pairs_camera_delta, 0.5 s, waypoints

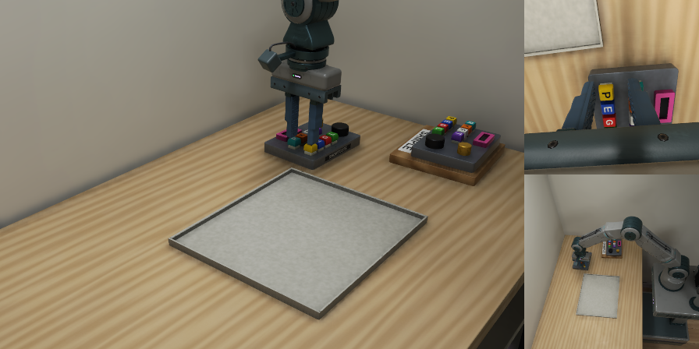R 69 -71 1106, -2 89 45, -76 -31 57, 34. Base. Camera 1318, 2 -89 -45

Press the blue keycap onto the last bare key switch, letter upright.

position x=-19 y=+11 z=-9 | base forward=+0 left=+0 turn_left=+0.0
